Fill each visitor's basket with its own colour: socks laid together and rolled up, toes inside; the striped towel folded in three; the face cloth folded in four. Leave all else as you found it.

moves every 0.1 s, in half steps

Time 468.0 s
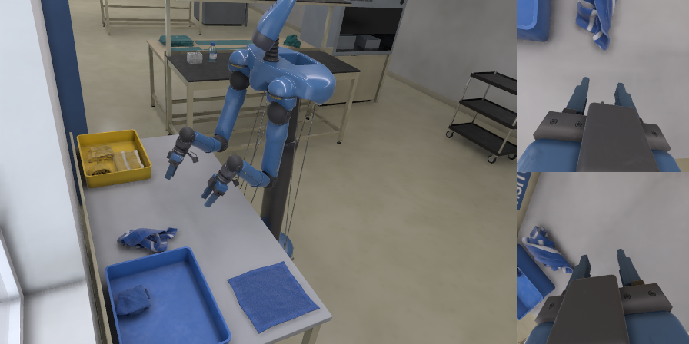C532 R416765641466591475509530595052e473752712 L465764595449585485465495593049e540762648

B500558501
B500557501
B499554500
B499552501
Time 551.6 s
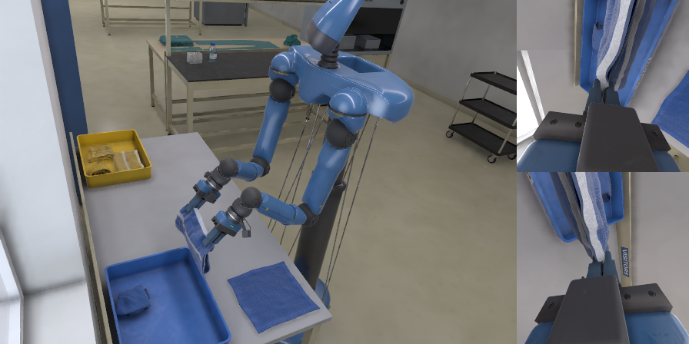C532 R455736540440574471433433468008e524727621 L477736495440574471567567533011e572733546

B500536499
B501528499
B501518499
B500509499
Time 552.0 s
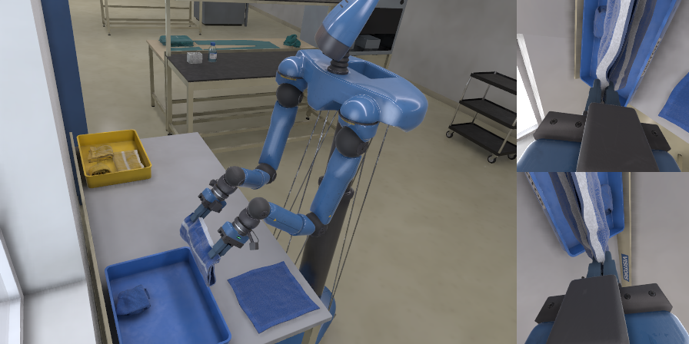C532 R460736528439574471433433468008e530727609 L482736483440574471567567533011e577733534

hold
hold
hold
hold
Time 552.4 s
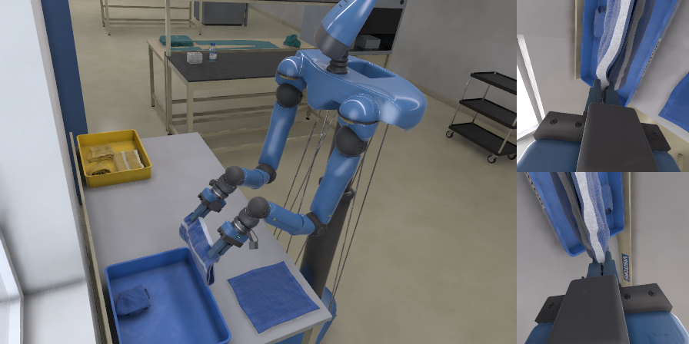C532 R460736529440574471433433468008e530727609 L482736484440574471567567532011e578733534

hold
B500500500
hold
hold
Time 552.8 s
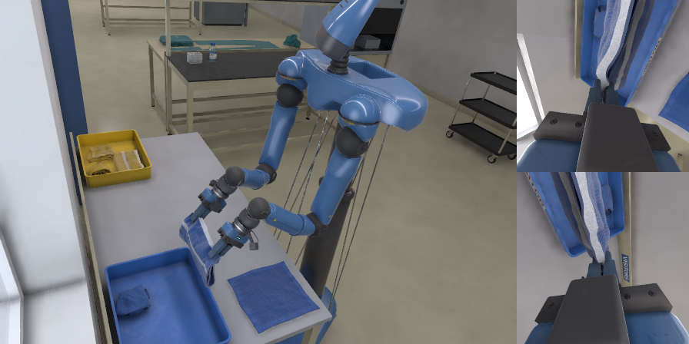C532 R460736528440574471433433468008e530727609 L482736483440574471567567533011e578733534

hold
hold
hold
hold
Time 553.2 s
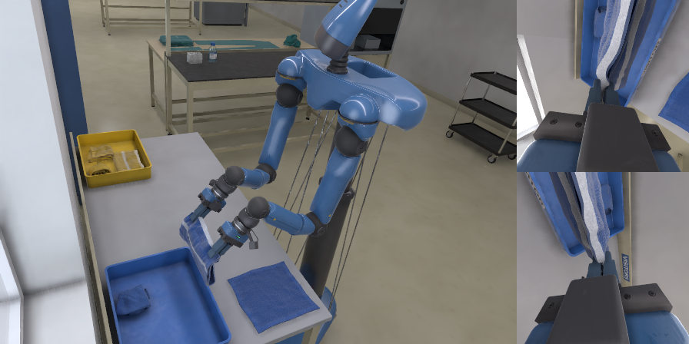C532 R460736529440574471433433468008e530727609 L482736484440574471567567532011e578733534

hold
hold
hold
hold
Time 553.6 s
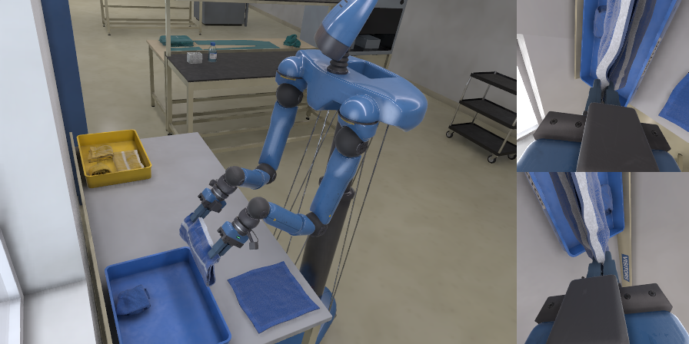C532 R460736529440574471433433468008e530727609 L482736483440574471567567532011e578733534

hold
hold
hold
hold
hold
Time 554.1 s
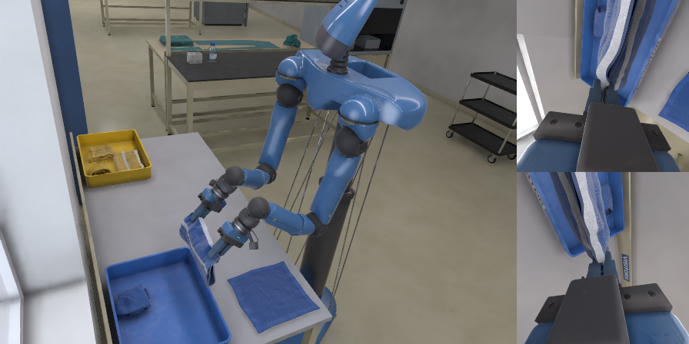C532 R460736529440574471433433468008e530727609 L482736483440574471567567532011e578733534

R488500495 L488500495
R475502486 L475502486
R460504477 L458506477
R448508470 L446508472
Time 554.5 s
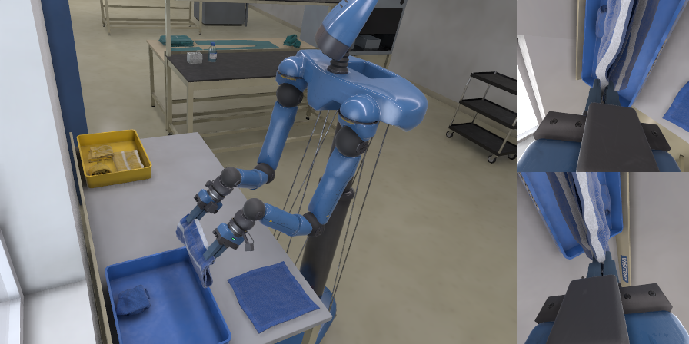C532 R457736527440574471433433468008e527725606 L478736482440574471567567532011e573731532

R442510468 L442510470
R444510470500500500500 L444512470
R446510472 L446512472
R446512472 L448512472
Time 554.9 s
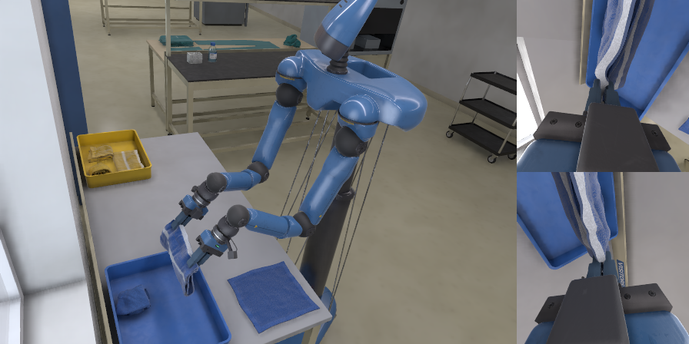C532 R442739519440574471433433468008e520720599 L464739474440574471567567533011e563728526

R448516472 L448514472
R450518472 L450518472
R458516477 L458516477
R469510484 L469510484
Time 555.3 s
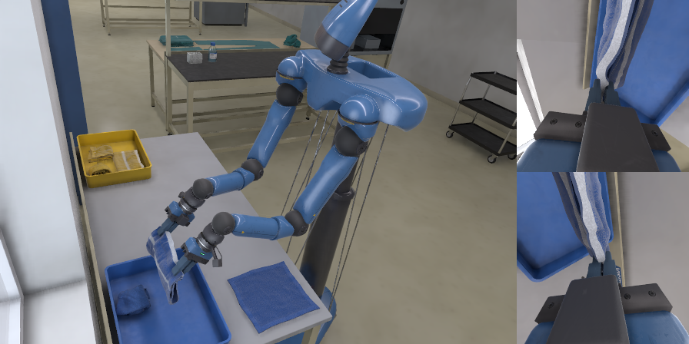C532 R431743513440574471433433468008e513714594 L453743468440574471567567533011e555723522

R486504493 L486504493
hold
hold
hold
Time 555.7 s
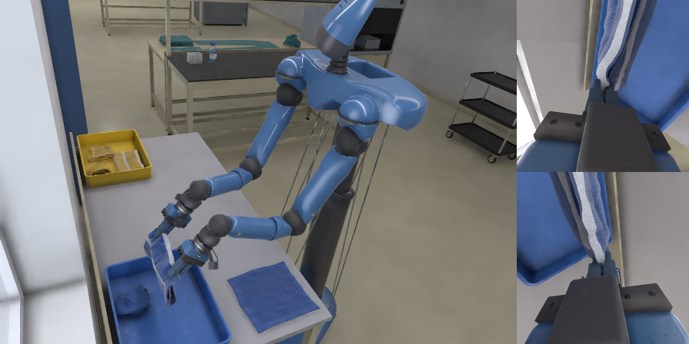C532 R430744512440574471433433468008e512713593 L451744467440574471567567532011e554722521

L500498500
R498500500
R496500498
hold
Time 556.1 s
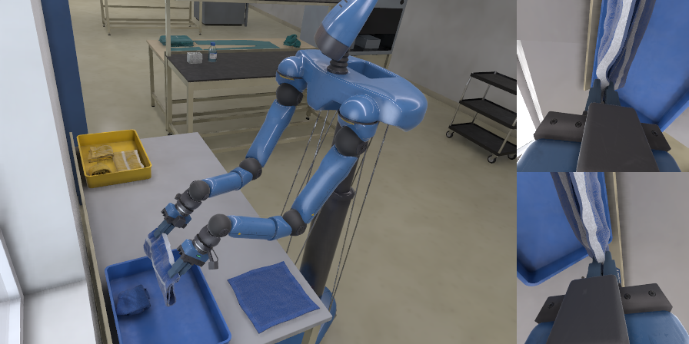C532 R429744512440574471433433468008e512712593 L451744467440574471567567532011e554722521

hold
hold
R500500500 L502500500
R500510500e500510498 L500510500e500510500
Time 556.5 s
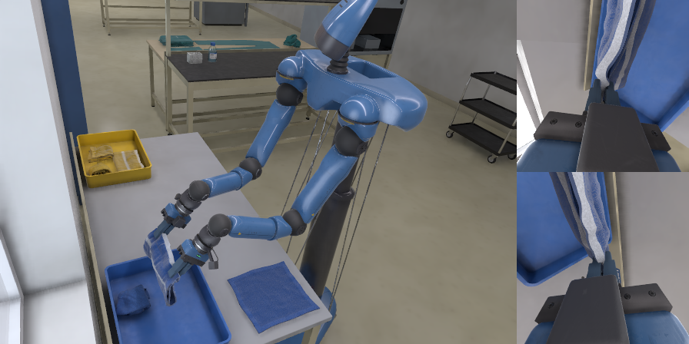C532 R429744512440574471433433468008e512712592 L451744467440574471567567532011e554722521

R500524500e500526500 L500526500e500526500
R500542500e500538500 L500540500e500538500
R500550500e502542500 L500550500e502542500
R500546500e502542500 L500548500e502542500
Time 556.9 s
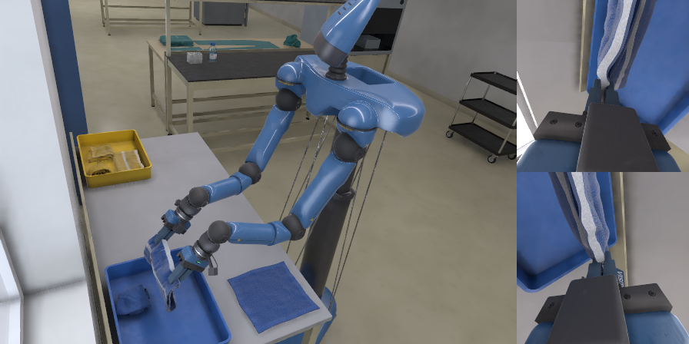C532 R429752512440574471433433468008e512719593 L451752467440574471567567532011e554729521

R502540500e500542500 L500540502e500540500
R502538502e500540500 L502538502e500540500
R502534502e500538500 L502534500e500538498
R500530500e500536498 L502530500e498536498
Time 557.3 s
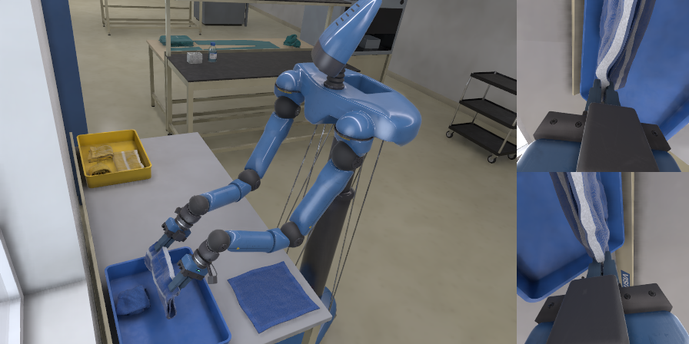C532 R429761512440574471433433468008e512728593 L451761467440574471567567532011e554738522

R500518500e498532498 L500518500e496532498
hold
hold
hold
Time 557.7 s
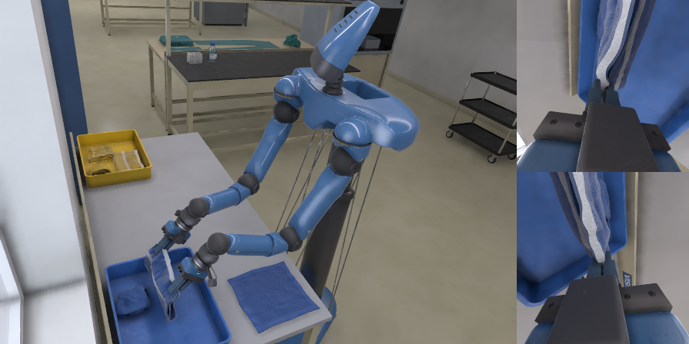C532 R429763512440574471433433468008e512732592 L451764467440574471567567532011e554742521

hold
hold
hold
hold
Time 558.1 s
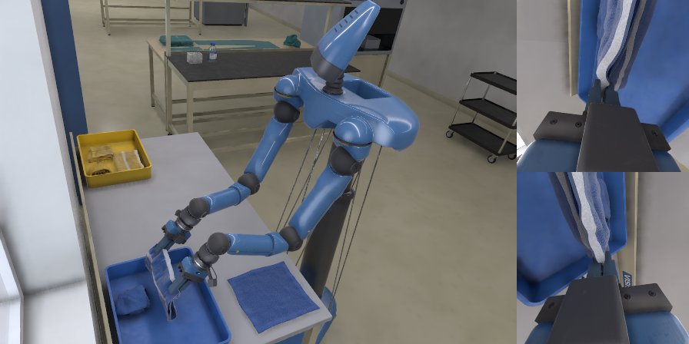C532 R429763512440574471433433468008e512732592 L451764467440574471567567532011e554742521

R500500500
hold
hold
hold
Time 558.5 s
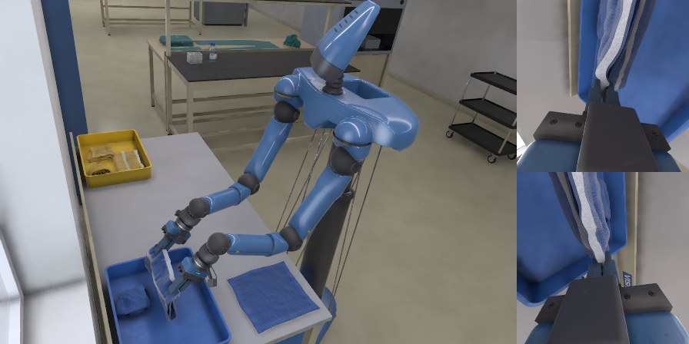C532 R429764512440574471433433468008e512732592 L451764467440574471567567532011e554742521

hold
R502506502502500500500 L500508502502502498500
R502516502502500496500 L502516502502502496500
R504526504502500494500 L504524502502500494500
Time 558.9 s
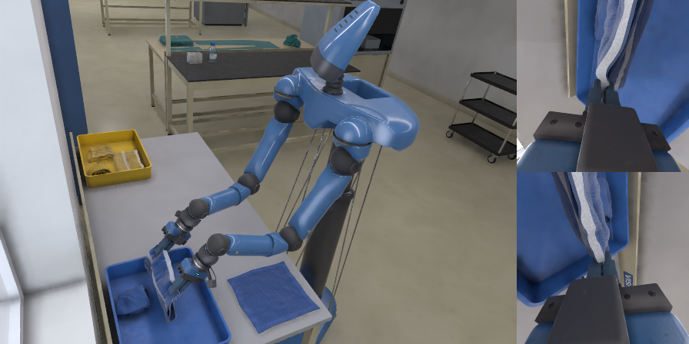C532 R429765512440575472433434467008e512732592 L451765467440575472568566533011e554742521

R504534506502500494500 L506532504503500492500
R508536507503500492500 L506534506503500492500
R510534507505500490500 L508534507505500492500
R512532507505500490500 L512534507505500490500
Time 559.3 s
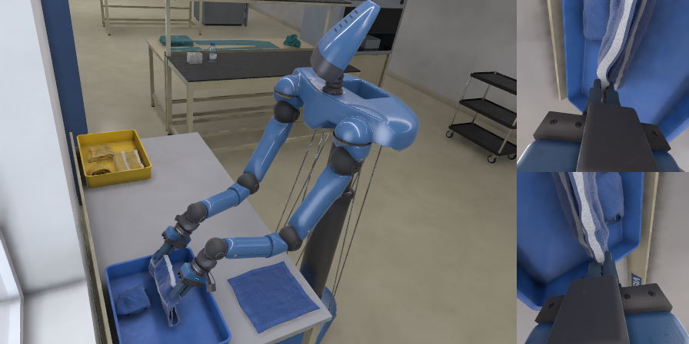C532 R431773513445580474428439465008e511732592 L452773468445580474572561534011e554742521

R516534507505502488500 L516532507505500488500
R519534509507502486500 L517532509507500486500
R521532510507500486500 L519532509507500486500
R521532510507500486500 L521532510507500486500
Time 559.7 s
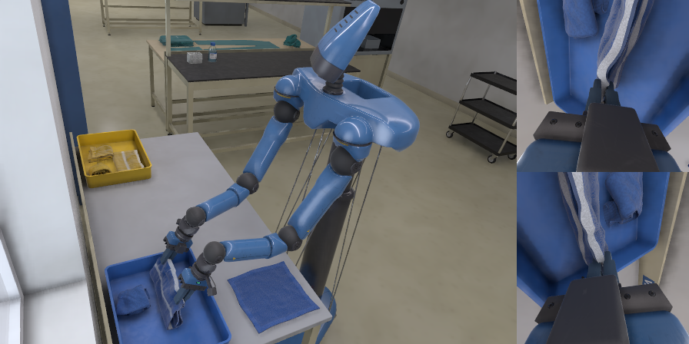C532 R435780515453585478423448463008e510731592 L456780470453585478577552537011e553742521

R521530512507500484500 L523532512507500484500
R523530512507500484500 L523530512507500484500
R523530512507500484500 L523530512507500482500
R523530510507500482500 L523530510509500483500
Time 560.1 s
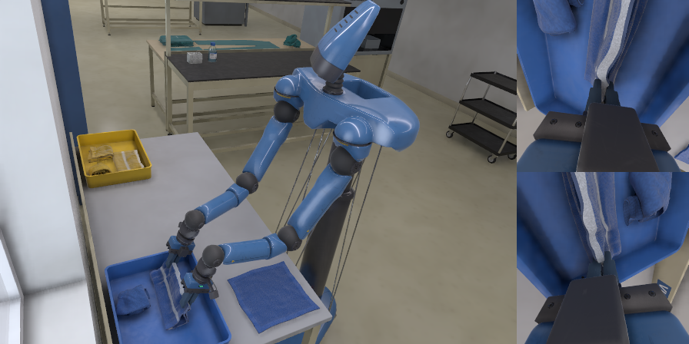C532 R439787517461591482418457461008e510730591 L460786472462591482582542539011e553741521

R521528510507500482500 L523528510509500483500
R519522509507500484500 L519522509507500486500
R514516507505500488500 L514516507505500490500
R508508505 L508508505502500494500
